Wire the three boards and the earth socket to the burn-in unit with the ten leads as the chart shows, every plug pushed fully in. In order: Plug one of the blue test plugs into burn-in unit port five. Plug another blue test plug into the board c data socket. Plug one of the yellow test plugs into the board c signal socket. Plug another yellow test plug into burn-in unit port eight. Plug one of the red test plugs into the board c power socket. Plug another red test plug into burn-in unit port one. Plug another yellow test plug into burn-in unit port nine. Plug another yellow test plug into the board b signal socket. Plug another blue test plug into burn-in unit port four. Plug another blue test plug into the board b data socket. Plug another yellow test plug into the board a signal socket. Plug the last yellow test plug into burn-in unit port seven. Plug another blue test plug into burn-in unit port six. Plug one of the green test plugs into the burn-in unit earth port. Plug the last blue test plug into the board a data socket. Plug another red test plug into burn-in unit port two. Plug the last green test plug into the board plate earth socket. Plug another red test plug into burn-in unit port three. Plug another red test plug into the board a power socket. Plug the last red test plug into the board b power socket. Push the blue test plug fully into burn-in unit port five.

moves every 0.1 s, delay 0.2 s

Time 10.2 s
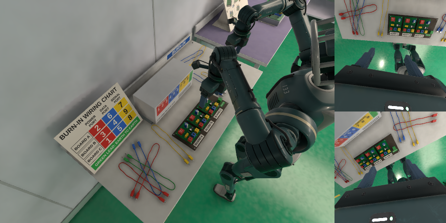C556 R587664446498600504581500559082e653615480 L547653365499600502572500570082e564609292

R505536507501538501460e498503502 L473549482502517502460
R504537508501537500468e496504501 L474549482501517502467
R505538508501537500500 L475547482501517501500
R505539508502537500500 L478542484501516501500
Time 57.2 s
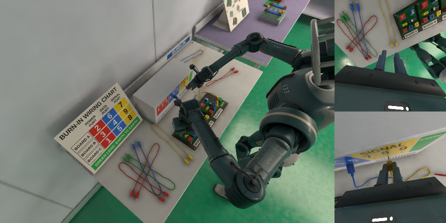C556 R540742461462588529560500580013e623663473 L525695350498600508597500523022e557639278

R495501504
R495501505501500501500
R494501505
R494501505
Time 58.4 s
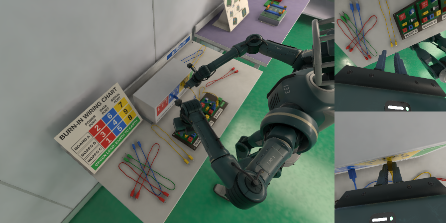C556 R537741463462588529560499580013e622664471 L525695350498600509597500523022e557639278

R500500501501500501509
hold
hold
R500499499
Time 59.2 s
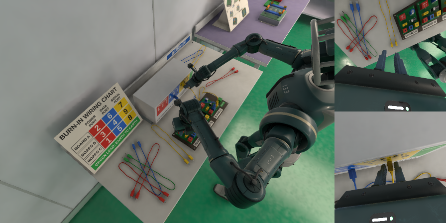C556 R537741464461587530560499580022e622663472 L525695350498600508597500523022e557639278

R508456493
R507455494
R505460496
R503467499
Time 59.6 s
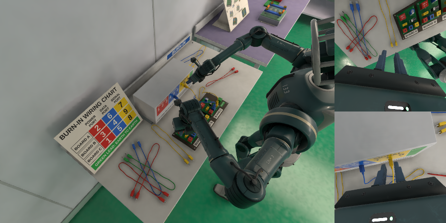C556 R540726461461587530560499580022e625653475 L525695350498600508597500523022e557639278

R501477499
R500486500
R500494500
hold
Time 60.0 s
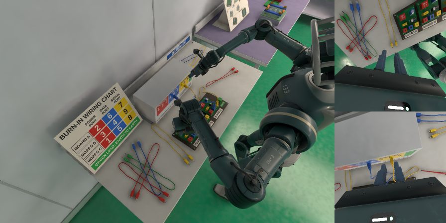C556 R542712460461587530560499580022e628646477 L525695350498600508597500523022e557639278

hold
hold
B500498507
B501494519
B501489533
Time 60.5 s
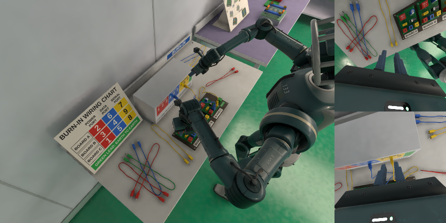C556 R542710460461587530560499580022e628645477 L525695350498600508597500523022e557639278

B502485545
B503482556
B504480565
B504478571
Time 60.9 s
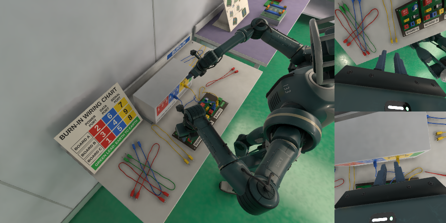C556 R536710453459587527553499585022e620645477 L529695342498600508595500531022e567639273

B504476575
B504476577
B505476576
B505477572
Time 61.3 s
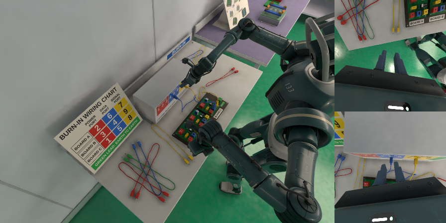C556 R525710435454587518535499594022e603645476 L540695326496600508587500550022e592639265

B504479567
B503482559
B502485548
B501489536
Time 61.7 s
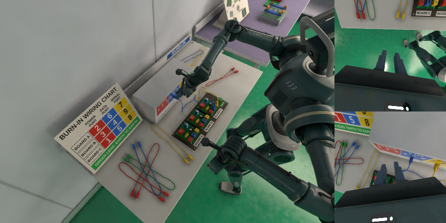C556 R517710415452587508514499599022e585645471 L556695311494600507574500567022e619639263

B501493523
hold
hold
hold
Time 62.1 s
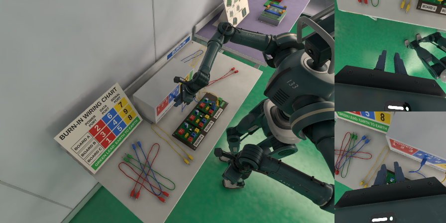C556 R515710403451587502503499600022e576645467 L566695304494600506566500575022e634639264

hold
hold
R506501506500504500500
R514502513500510501500
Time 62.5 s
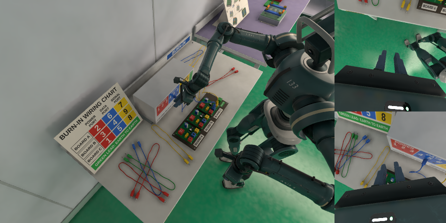C556 R515710403451587502503499600022e576645467 L566695304494600506566500575022e634639264

R526503525500518500500
R537505534499525498500
R543505542499529496500
R544503544498530495500
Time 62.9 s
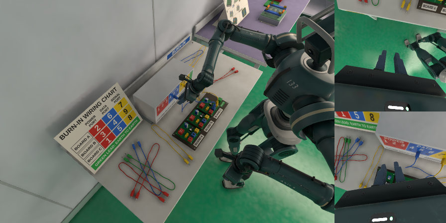C556 R523711411452587511521500598022e577644470 L566695304494600506566500575022e634639264

R544502545497530493500
R544502545495530493500
R544501546495530493500
R544501547495529494500
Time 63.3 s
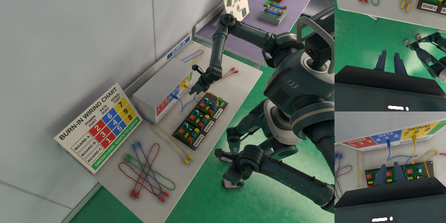C556 R539712426464590524556500583022e581642482 L566695304494600506566500575022e634639264

R543501547495529496500e528499540
R543500547496529497500e532499539
R543500547499530498500e534503538
R542500547501530499500
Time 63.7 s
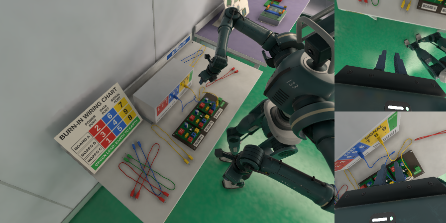C556 R560712448483594528587501549022e590643499 L566695304494600506566500575022e634639264

R541500548503530500500
R541501549506529500500
R541502548509529500500
R541503548511529499500
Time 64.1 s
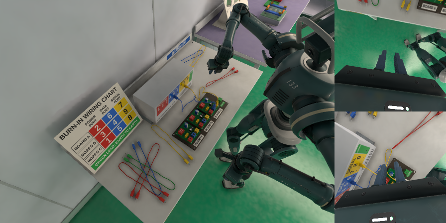C556 R578712468497594534600500508022e606645515 L566695304494600506566500575022e634639264

R542504547512529497500
R544507546512529495500
R545511544513528494500
R546514542512527493500
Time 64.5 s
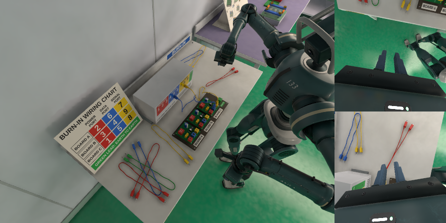C556 R595713487516587546594500467022e622650524 L566695304494600506566500575022e634639264

R547519539510526493500
R549524535508524493500
R550529530506522494500
R550533526505520495500e540505502
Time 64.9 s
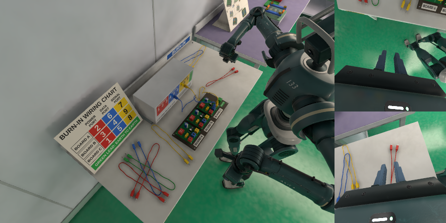C556 R615720504542577547575500433022e640657529 L566695304494600506566500575022e634639264

R548538522503517496500e532499500
R544541518502514498500e521494499
R534540513501511499500
R524536508500507500500
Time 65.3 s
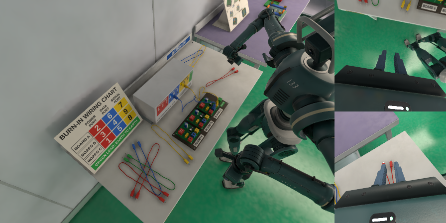C556 R633733514558571539556500417022e656660530 L566695304494600506566500575022e634639264

R513527504500504500500
R506517501
R501508500
hold
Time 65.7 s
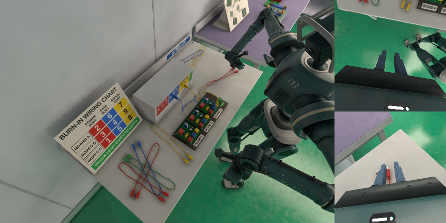C556 R645748518564570533545501411022e656659530 L566695304494600506566500575022e634639264

hold
hold
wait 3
R496505504
R492511508499500500500
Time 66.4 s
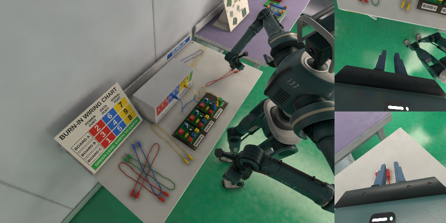C556 R645749518563570532545501411022e655659530 L566695304494600506566500575022e634639264

R490518508
R492522506
R495521504
R498518502e488508498
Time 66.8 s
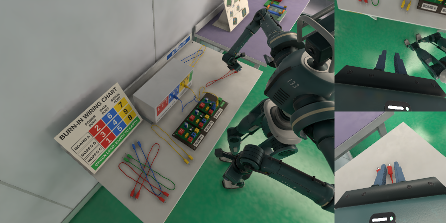C556 R642755520563570532545500411022e650660530 L566695304494600506566500575022e634639264

R500512500e495506498
R500507500e498504499
R500503500
hold
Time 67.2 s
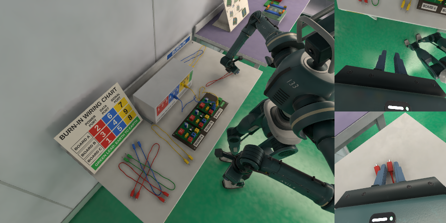C556 R641761521563570532545500411022e644663530 L566695304494600506566500575022e634639264

hold
R500500500499500500478
hold
hold
